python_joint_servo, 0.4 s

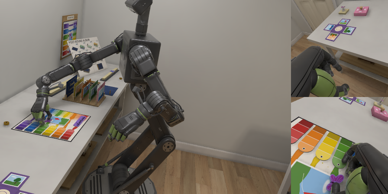R joints 60 -7 -78 40 96 -51 -36, 479 162 5, -28 12 -95, 32 95 2, 30, tips 17 16 107, 16 79 108, 6 43 74, -10 41 65, -21 38 58. L joints -37 27 82 114 76 -89 -3, 169 560 164, 18 -29 -94, -87 -50 -1, 19, tips 15 -24 124, 15 -71 125, 7 -43 74, -10 -40 66, -21 -39 59. Torso joints 458. Base. Camera 331 1524 727, -24 -90 -36, -97 19 16
right.servo_j([1.042, -0.121, -1.368, 0.698, 1.684, -0.891, -0.622])
right.gripper.move(0.030)
right.move_thumb(0.017, 0.016, 0.107)
right.move_index(0.016, 0.079, 0.108)
right.move_middle(0.006, 0.043, 0.074)
right.move_ring(-0.010, 0.041, 0.065)
right.move_little(-0.021, 0.038, 0.058)
left.servo_j([-0.639, 0.463, 1.429, 1.997, 1.334, -1.559, -0.059])
left.gripper.move(0.019)
left.move_thumb(0.015, -0.024, 0.124)
left.move_index(0.015, -0.071, 0.125)
left.move_middle(0.007, -0.043, 0.074)
left.move_ring(-0.010, -0.040, 0.066)
left.move_little(-0.021, -0.039, 0.059)
torso.move(0.458)
base.move(0.000, 0.000, 0.000)

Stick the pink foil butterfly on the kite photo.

right.servo_j([1.048, -0.116, -1.377, 0.714, 1.672, -0.899, -0.594])
right.move_thumb(0.015, 0.015, 0.108)
right.move_middle(0.006, 0.044, 0.073)
right.move_ring(-0.010, 0.040, 0.066)
right.move_little(-0.021, 0.039, 0.059)
left.servo_j([-0.638, 0.465, 1.429, 1.996, 1.334, -1.560, -0.059])
left.move_middle(0.007, -0.044, 0.075)
left.move_ring(-0.010, -0.041, 0.065)
